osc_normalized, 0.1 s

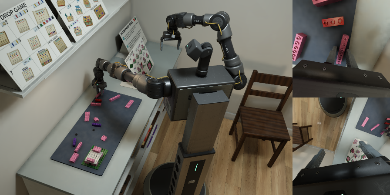R 453 60 1298, 0 0 -100, 0 100 0, 110. L 598 550 829, 0 0 -100, 64 77 -1, 29. Base. Camera -1102 649 2266, 73 -21 -66, -22 -97 6

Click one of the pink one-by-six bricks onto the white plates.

[0.000, 0.000, 0.000, 0.000, 0.000, 0.000, -1.00, -0.003, -0.003, 0.000, -0.001, 0.001, 0.008, 0.99, 0.000, 0.000, 0.000]
